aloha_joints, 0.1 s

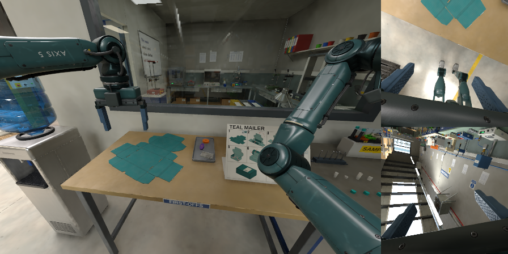R joints 82 -1 33 82 14 93 10, 260 -447 587, -96 -27 8, 21 -88 -44, 110. L joints 131 31 -114 77 -56 97 -139, 499 191 379, 0 0 -100, 0 -100 0, 110. Torso joints 449. Base. Head -2 25. Camera 121 -3 550, 91 -3 -42, -3 -100 0
[2.285, 0.537, -1.990, 1.340, -0.985, 1.697, -2.430, 1.00, 1.425, -0.018, 0.568, 1.428, 0.245, 1.628, 0.172, 1.00, 0.449, 0.000, 0.000, 0.000, -0.031, 0.436]

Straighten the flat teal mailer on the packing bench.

[2.286, 0.536, -1.990, 1.338, -0.984, 1.699, -2.431, 1.00, 1.243, 0.010, 0.392, 1.399, 0.142, 1.610, -0.110, 1.00, 0.448, 0.000, 0.000, 0.000, -0.031, 0.436]
